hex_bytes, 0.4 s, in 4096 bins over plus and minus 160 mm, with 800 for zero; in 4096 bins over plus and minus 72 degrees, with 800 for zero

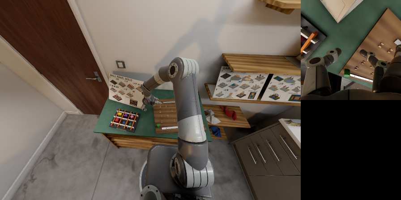R -10 840 545, 7 100 -2, 85 -5 52, 56, tips 0 -41 176, 30 125 156, 0 38 178, -30 124 157. Base. Camera 1791, 0 79 61, 100 0 0

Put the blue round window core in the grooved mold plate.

6E6CC583B7FC85C61AA18800800800800800800800800800800800800800800800
